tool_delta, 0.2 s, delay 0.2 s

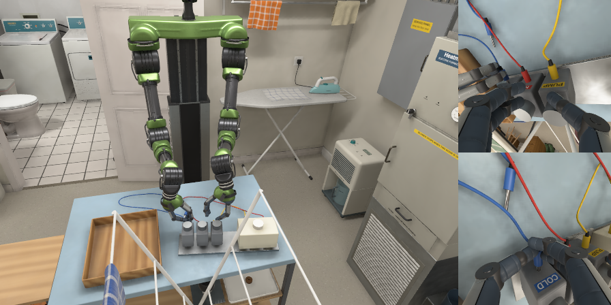R -154 972 924, 49 87 -3, 87 -48 12, 0, tips 0 -3 142, 12 0 142, -12 14 147. L -36 914 899, -41 90 -15, 87 34 -36, 30, tips 0 26 146, 12 -21 147, -12 -21 146. Base. Camera 1889, 2 55 83, 100 -4 0

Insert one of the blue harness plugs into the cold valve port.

R492500501500499500500t500525483i500485491m500471486 L500500502501500500497t500497499i500500500m500500500 B500500500
